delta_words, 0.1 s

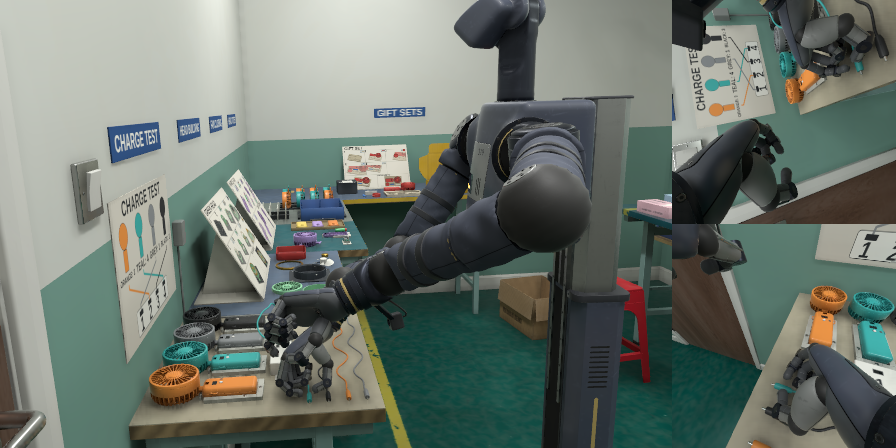R -66 515 903, 16 84 -52, -99 14 -9, 6, tips 17 32 106, 18 63 108, 6 43 75, -10 40 66, -21 39 59. L -103 379 776, -56 58 -59, 72 0 -69, 12, tips 17 -28 106, 18 -66 107, 6 -44 74, -10 -40 66, -21 -39 59. Base. Camera 521, -1 21 98, 100 3 0

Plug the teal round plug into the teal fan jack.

R left 2 down 4 tipleft 1t500500500i500499500m500500500r500500500l501500500 L right 0t501499500i500500500m500500500r500500500l499500500 B500500500
